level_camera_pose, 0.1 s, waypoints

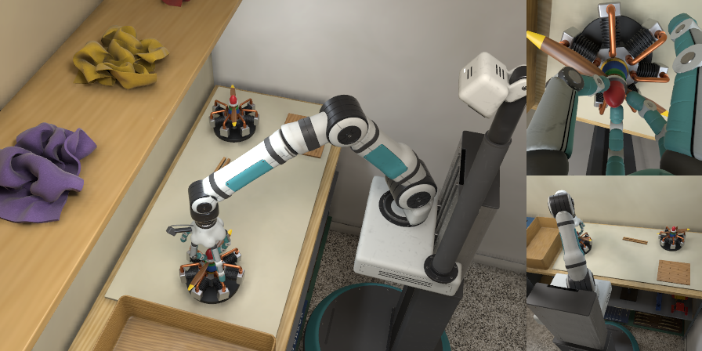R -156 1321 898, 0 100 0, 74 0 67, 28, tips 0 -22 145, 90 -29 144, 17 15 145, -10 19 145, -90 -29 145. Base. Camera 1487, 0 74 67, 100 0 0
R461830474500600500574500567028t500500500i500500500m500500500r500500500l500500500 B500500500

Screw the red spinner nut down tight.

R461825474500600500575500567045t500493501i519494488m501509501r492506501l483494488
